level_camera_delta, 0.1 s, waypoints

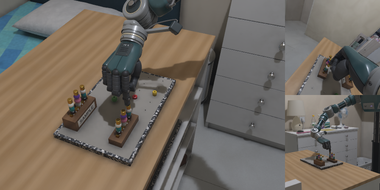R -41 471 493, -2 93 -37, -41 -34 -84, 0, tips 21 44 80, 17 50 125, 6 43 74, -10 40 67, -23 39 60. Base. Camera 571, -1 68 73, 100 1 0

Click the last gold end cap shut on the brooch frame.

R500493500500502500500t500500501i499500500m500500501r500500500l500500501 B500499500
